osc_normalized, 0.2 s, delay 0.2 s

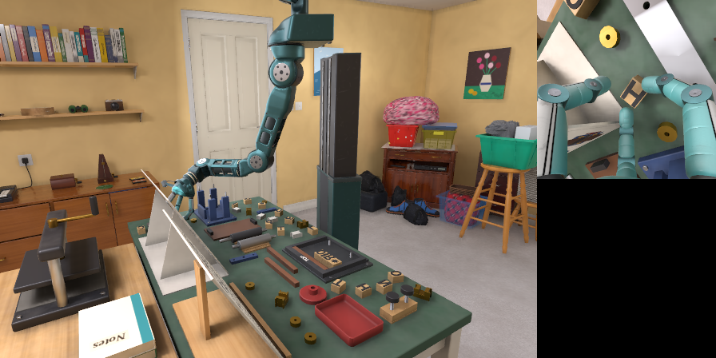R 533 -62 40, 33 29 -90, -67 -59 -44, 41, tips 0 -29 152, 25 14 152, -25 14 152. Base. Camera 285 1223 526, -10 -96 -26, -99 11 -3

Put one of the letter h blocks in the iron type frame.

[0.001, 0.000, -0.007, 0.000, 0.000, 0.000, 0.41, 0.000, 0.000, 0.000, 0.000, 0.000, 0.000, 0.000, 0.000, 0.000, 0.000, 0.000, 0.000]
